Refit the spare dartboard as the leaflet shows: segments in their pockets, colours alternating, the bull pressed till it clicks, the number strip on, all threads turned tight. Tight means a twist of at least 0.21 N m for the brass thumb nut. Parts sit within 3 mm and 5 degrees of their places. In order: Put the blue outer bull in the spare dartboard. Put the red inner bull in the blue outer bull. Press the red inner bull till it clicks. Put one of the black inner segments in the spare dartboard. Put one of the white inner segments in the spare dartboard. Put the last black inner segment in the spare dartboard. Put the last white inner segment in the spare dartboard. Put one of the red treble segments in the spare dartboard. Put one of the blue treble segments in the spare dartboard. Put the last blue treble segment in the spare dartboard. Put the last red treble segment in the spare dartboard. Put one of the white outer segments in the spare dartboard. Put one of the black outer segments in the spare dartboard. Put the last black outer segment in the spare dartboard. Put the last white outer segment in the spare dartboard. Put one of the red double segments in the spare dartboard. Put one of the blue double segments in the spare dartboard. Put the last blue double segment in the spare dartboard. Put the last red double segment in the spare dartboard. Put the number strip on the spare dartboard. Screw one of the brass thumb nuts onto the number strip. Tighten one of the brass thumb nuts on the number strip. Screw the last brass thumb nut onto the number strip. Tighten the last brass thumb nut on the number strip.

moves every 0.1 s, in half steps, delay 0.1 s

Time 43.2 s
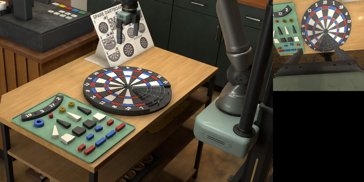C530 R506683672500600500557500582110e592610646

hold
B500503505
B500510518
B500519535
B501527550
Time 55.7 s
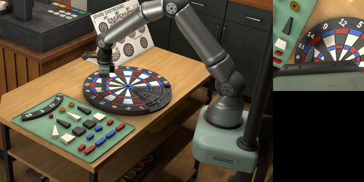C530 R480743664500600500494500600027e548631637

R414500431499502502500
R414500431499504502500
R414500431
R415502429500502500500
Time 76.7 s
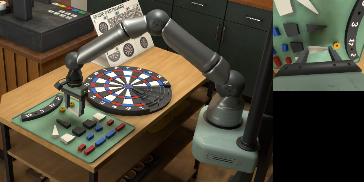C530 R455747626500600500419500558068e533645627

R569472557501508498500
R579486564501510498500
R581496565498510499500
R581498565498510499500
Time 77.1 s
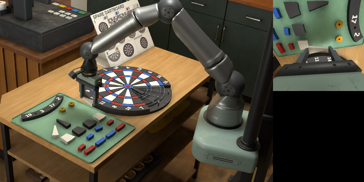C530 R470742638500600500423500564068e543633632

R581500565500510500500
R581500565501510498500
R582500567501510498500
R580500567500510500500
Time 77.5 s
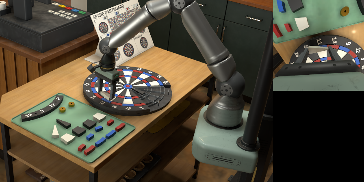C530 R488742653500600500428500569068e555625638

R581500565500510500500
R581500565500510500500
R579500564501510498500
R572500556501510498500
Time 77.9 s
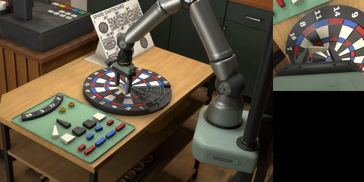C530 R506742667500600500434500575068e565620642

R560504547500510500500
R543514536500508500500
R529524523500506500500
R514524513
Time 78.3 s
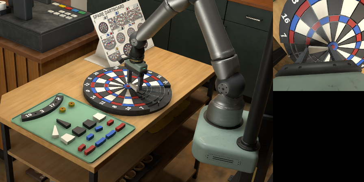C530 R518744676500600500439500579068e571618645

R505518504
R500510500
hold
hold
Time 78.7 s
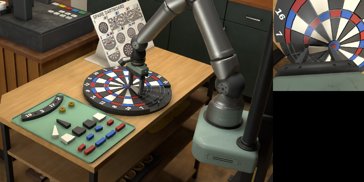C530 R519747677500600500439500580068e570619647

hold
R500506500
R500512500
R498514499
R498512499
